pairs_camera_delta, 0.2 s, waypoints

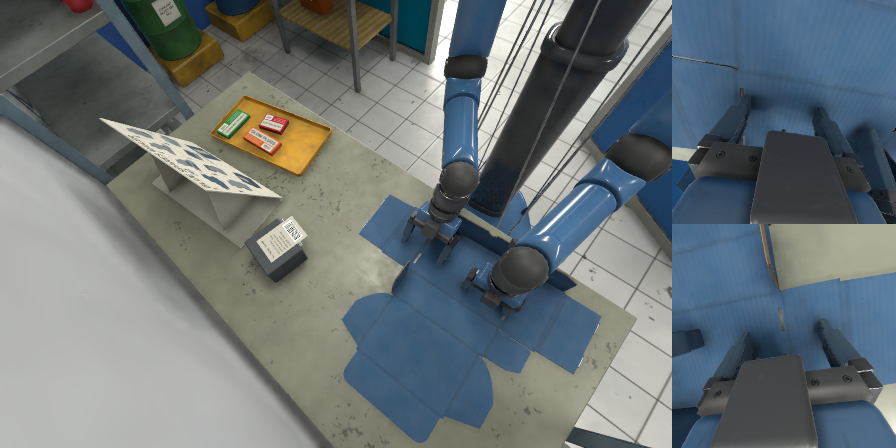R 227 63 830, -15 70 70, -78 -52 35, 94. L 357 173 765, 12 43 90, -77 -53 36, 90. Base. Camera 820, -13 -42 -90

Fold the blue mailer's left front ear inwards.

R: position x=+2 y=+5 z=+15 rotation rx=+0.1 ry=+0.0 rz=-0.1 | L: position x=+14 y=-3 z=-6 rotation rx=+0.6 ry=+0.2 rz=-0.2 grip=-34 | base forward=+0 left=+0 turn_left=+0.0
